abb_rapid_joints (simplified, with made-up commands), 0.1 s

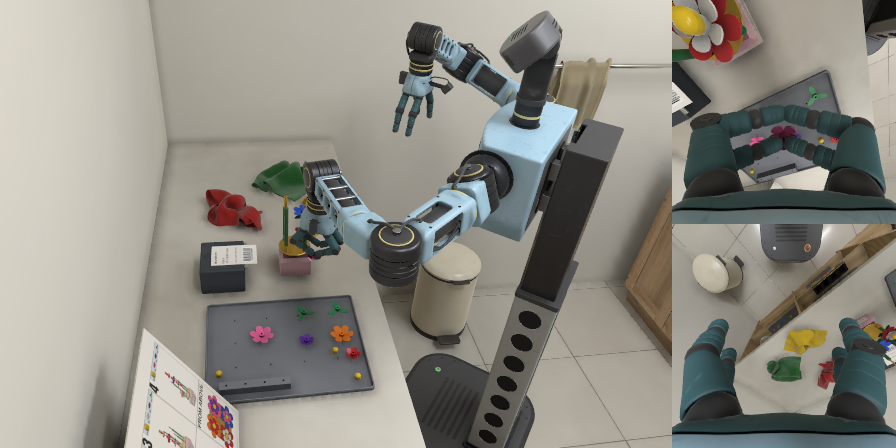R joints 99 24 -63 110 109 -115 2, 345 -51 1189, 0 0 -100, 0 100 0, 112, tips 19 -66 131, 19 66 131, -19 66 131, -19 -66 131. L joints 67 86 -70 124 -93 88 -129, 378 351 982, 1 0 -100, -97 -24 -1, 0, tips 19 6 108, 19 -6 108, -19 -9 108, -19 9 108. Torso joints 733. Base. Camera -180 1256 1855, 40 -70 -59, -85 -53 6
T_ROB_R: MoveAbsJ [98.6,23.9,-63.1,109.9,109.3,-115.3,2.2], v10, fine, tool0;
T_ROB_R: g_MoveTo 111.7;
T_ROB_R: Set_thumb [18.6,-65.8,131.2];
T_ROB_R: Set_index [18.6,65.7,131.2];
T_ROB_R: Set_middle [-18.6,65.7,131.2];
T_ROB_R: Set_ring [-18.6,-65.7,131.2];
T_ROB_L: MoveAbsJ [66.8,86.5,-69.5,123.6,-93.2,88.3,-129.0], v10, fine, tool0;
T_ROB_L: g_MoveTo 0.0;
T_ROB_L: Set_thumb [18.6,5.9,107.8];
T_ROB_L: Set_index [18.6,-5.8,107.7];
T_ROB_L: Set_middle [-18.6,-9.0,108.0];
T_ROB_L: Set_ring [-18.6,8.5,108.1];
Set_torso [732.8];
Set_base [0.0,0.0,0.0];

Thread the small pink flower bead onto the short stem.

T_ROB_R: MoveAbsJ [98.5,23.9,-63.1,109.9,109.2,-115.2,2.2], v10, fine, tool0;
T_ROB_L: MoveAbsJ [75.5,75.4,-72.2,121.8,-91.1,94.8,-128.5], v500, fine, tool0;
T_ROB_L: g_MoveTo 0.3;
T_ROB_L: Set_thumb [18.5,3.4,106.0];
T_ROB_L: Set_index [18.6,-1.2,104.1];
T_ROB_L: Set_middle [-18.6,-3.1,104.0];
T_ROB_L: Set_ring [-18.6,2.6,104.0];
